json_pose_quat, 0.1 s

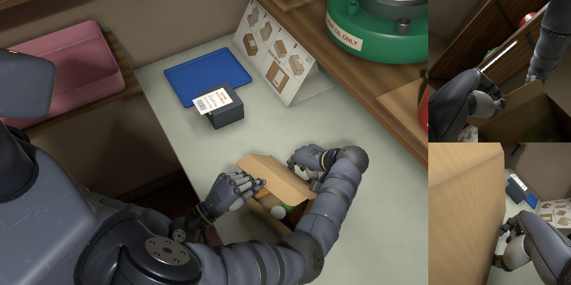R 606 -159 65, 3 13 -99, 17 98 14, 25, tips 13 19 124, 15 74 126, 6 43 74, -10 40 66, -22 40 60. L 447 -134 200, 89 -40 -23, -21 9 -97, 0, tips 15 -45 123, 16 -56 125, 7 -45 63, -10 -43 56, -22 -42 51. Base. Camera -7 -452 1064, 45 44 -78, 61 -79 -10
{"right": {"position": [0.606, -0.159, 0.065], "rotation": [0.007, 0.085, 0.994, 0.068], "gripper": 0.025, "thumb": [0.013, 0.019, 0.124], "index": [0.015, 0.074, 0.126], "middle": [0.006, 0.043, 0.074], "ring": [-0.010, 0.040, 0.066], "little": [-0.022, 0.040, 0.060]}, "left": {"position": [0.447, -0.134, 0.200], "rotation": [0.334, -0.428, 0.658, -0.523], "gripper": 0.000, "thumb": [0.015, -0.045, 0.123], "index": [0.016, -0.056, 0.125], "middle": [0.007, -0.045, 0.063], "ring": [-0.010, -0.043, 0.056], "little": [-0.022, -0.042, 0.051]}, "base": [0.000, 0.000, 0.000]}

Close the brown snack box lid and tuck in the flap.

{"right": {"rotation": [0.006, 0.085, 0.994, 0.068], "thumb": [0.015, 0.019, 0.124], "middle": [0.006, 0.044, 0.073], "little": [-0.021, 0.040, 0.060]}, "left": {"position": [0.443, -0.133, 0.180], "rotation": [0.329, -0.429, 0.665, -0.515], "thumb": [0.016, -0.052, 0.119], "index": [0.019, -0.041, 0.119], "ring": [-0.010, -0.044, 0.056], "little": [-0.022, -0.042, 0.050]}}
